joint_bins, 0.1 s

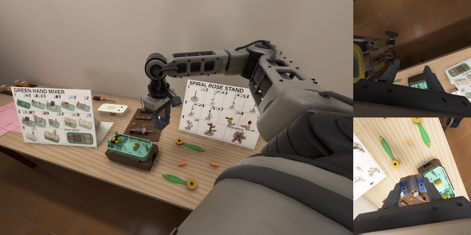R joints 96 56 -96 113 -87 88 42, 405 -228 222, 0 0 -100, -26 97 0, 55. L joints -24 136 41 124 -51 74 -36, 330 201 344, 0 0 -100, 100 0 0, 60. Torso joints 467. Base. Head -40 42. Camera 105 -53 547, 57 -47 -67, -64 -77 0

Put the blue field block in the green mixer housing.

128 128 128 128 128 128 128 103 128 128 128 128 128 128 128 138 128 128 128 139 128 128
